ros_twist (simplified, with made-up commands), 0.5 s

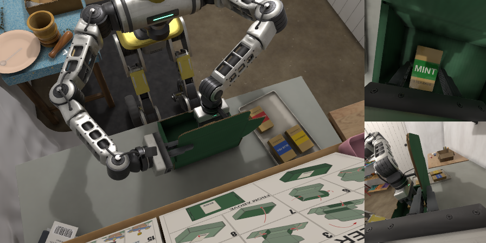R 573 -96 993, -1 98 -21, 100 1 0, 8. L 492 34 827, 22 0 -97, 0 -100 0, 65. Base. Camera 859 -235 1821, -39 17 -90, 37 93 1

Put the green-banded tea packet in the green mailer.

right_twist: {linear: {x: 0.000, y: 0.000, z: 0.000}, angular: {x: 0.00, y: 0.00, z: 0.00}}
right_gripper: {position: 0.004}
left_twist: {linear: {x: 0.000, y: 0.002, z: 0.058}, angular: {x: 0.00, y: 0.00, z: 0.00}}
left_gripper: {position: 0.065}
cmd_vel: {linear: {x: 0.000, y: 0.000}, angular: {z: 0.000}}
